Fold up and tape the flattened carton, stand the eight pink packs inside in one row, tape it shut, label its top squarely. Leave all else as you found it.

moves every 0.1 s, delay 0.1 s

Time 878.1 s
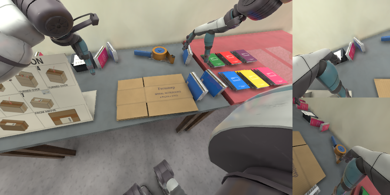C557 R564578370500600500444500583119t521486652i530630654m506630655e618440282 L430574347500600500556500417119t522514652i530370654m506370654e362542245 E466556

hold
R500499500 L500498500
R500495500e499495500 L500495500e503507501
R500490500e499489500 L500490500e505510502
R500485500e499485500 L500485500e507507502
R500481500e499481500 L500481500e507500501
R500477500e498477498 L500477500e507495501
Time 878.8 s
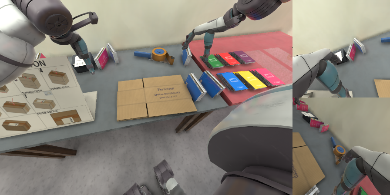C557 R563578371500600500444500583119t521486652i530630654m506630655e617440282 L429573347500600500556500417119t522514652i530370654m506370654e363548246 E466556

R500474500e497476496 L500474500e507493501
R500474499e497476495 L500474500e507492502
R500476500501500500500e498477497 L500477500500500501500e506490501
R500477500e498477498 L501477500e506488500
R500478500e498478499 L500477500e505487500
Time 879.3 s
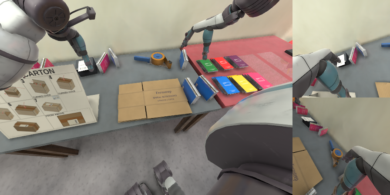C557 R562576373500600500444500583119t521486652i530630654m506630655e614439283 L427571350500600501556501417119t522514652i530370654m506370654e365556249 E466556

R500479500e499479500 L500478500e504486499
R500479500e500479500 L500480500e504486499
R500477501500500501500e499478499 L500477500501500500500e505485499
R500477501e499478499 L500477500e504485499
R500479500e500479500 L500479500e504484499
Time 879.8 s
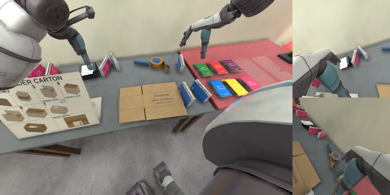C557 R560576376500600500444499583119t521486652i530630654m506630655e612439285 L426571352499600501556501417119t522514652i530370654m506370654e366560251 E466556

R500478500e500478500 L500478500e505483499
R500476500e499477499 L500476500e506482499
R500477500e499477500 L500477500e505482498
R500478499e500478500 L500478500e506482498
R500479500e501478501 L500478500e506482497
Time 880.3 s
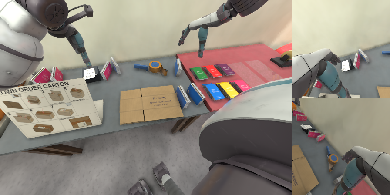C557 R558576379499600501444499583119t521486652i530630654m506630655e609440287 L424571355499600501556501417119t522514652i530370654m506370654e367563254 E466556

R500478500e501477501 L500477500e506481497
R500478500e501477501 L500478500e506480496
R500476500501500500500e500476500 L501476500501500501500e507480496
R500477500e501477501 L501477499e507480495
R500478500e502478501 L500479499e508480494
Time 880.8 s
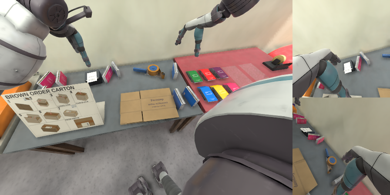C557 R555578383499600501444499583119t521486652i530630654m506630655e607442292 L421572359499600502556502417119t522514652i530370654m506370654e367567256 E466556

R500479500e501478502 L500480500e509481493
R500479500e500477502 L500479500e511482493
R500480500e500478502 L500480500e512482492
R500484500e500481504 L499485500e512484490
R500489500499500500500e500484507 L500491500499500499500e513487489
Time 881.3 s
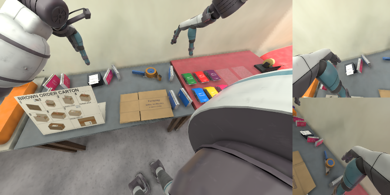C557 R550581391499600501444499583119t521486652i530630654m506630655e602444300 L416575367498600502556502417119t522514652i530370654m506370654e367571261 E466556

R499494500e498489506 Le513496492
R500500501499500499500e497495505 L500502501e510505497
R500504500 L500507501499500500500e505510500
L499501501
hold
